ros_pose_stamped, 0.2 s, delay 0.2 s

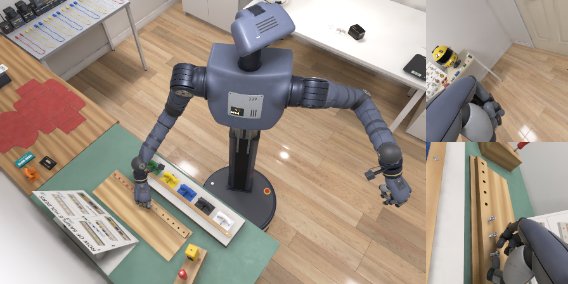R 332 -436 32, 9 -19 -98, 90 44 0, 7, tips 17 32 106, 18 63 108, 7 43 74, -10 41 66, -22 39 60. L 302 565 343, 1 0 -100, -75 -67 0, 0, tips 21 -44 80, 18 -47 124, 6 -44 74, -10 -40 66, -22 -38 60. Base. Camera 836 36 1444, -53 -12 -84, -17 98 -3
right_pose: {position: {x: 0.3323, y: -0.4356, z: 0.0315}, orientation: {x: 0.527, y: 0.843, z: -0.054, w: 0.090}}
right_gripper: {position: 0.0066}
right_thumb: {thumb_x: 0.0173, thumb_y: 0.0315, thumb_z: 0.1064}
right_index: {index_x: 0.0180, index_y: 0.0628, index_z: 0.1081}
right_middle: {middle_x: 0.0066, middle_y: 0.0434, middle_z: 0.0741}
right_ring: {ring_x: -0.0096, ring_y: 0.0405, ring_z: 0.0663}
right_little: {little_x: -0.0215, little_y: 0.0392, little_z: 0.0599}
left_pose: {position: {x: 0.3016, y: 0.5655, z: 0.3435}, orientation: {x: -0.913, y: 0.409, z: -0.002, w: 0.001}}
left_gripper: {position: 0.0000}
left_thumb: {thumb_x: 0.0208, thumb_y: -0.0441, thumb_z: 0.0803}
left_index: {index_x: 0.0176, index_y: -0.0468, index_z: 0.1242}
left_middle: {middle_x: 0.0061, middle_y: -0.0436, middle_z: 0.0745}
left_ring: {ring_x: -0.0095, ring_y: -0.0404, ring_z: 0.0663}
left_little: {little_x: -0.0224, little_y: -0.0385, little_z: 0.0598}
base: {forward: 0.0000, left: 0.0000, turn_left: 0.000}

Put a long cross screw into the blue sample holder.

right_pose: {position: {x: 0.3317, y: -0.4357, z: 0.0253}, orientation: {x: 0.527, y: 0.843, z: -0.054, w: 0.091}}
right_thumb: {thumb_x: 0.0174, thumb_y: 0.0317, thumb_z: 0.1066}
right_index: {index_x: 0.0180, index_y: 0.0629, index_z: 0.1080}
right_middle: {middle_x: 0.0066, middle_y: 0.0435, middle_z: 0.0736}
right_ring: {ring_x: -0.0096, ring_y: 0.0406, ring_z: 0.0660}
right_little: {little_x: -0.0214, little_y: 0.0392, little_z: 0.0599}
left_pose: {position: {x: 0.3017, y: 0.5656, z: 0.3434}, orientation: {x: -0.913, y: 0.409, z: -0.002, w: 0.001}}
left_thumb: {thumb_x: 0.0216, thumb_y: -0.0444, thumb_z: 0.0804}
left_index: {index_x: 0.0169, index_y: -0.0486, index_z: 0.1252}
left_middle: {middle_x: 0.0060, middle_y: -0.0432, middle_z: 0.0740}
left_ring: {ring_x: -0.0097, ring_y: -0.0398, ring_z: 0.0667}
left_little: {little_x: -0.0225, little_y: -0.0389, little_z: 0.0603}
base: {forward: 0.0002, left: 0.0000, turn_left: 0.000}
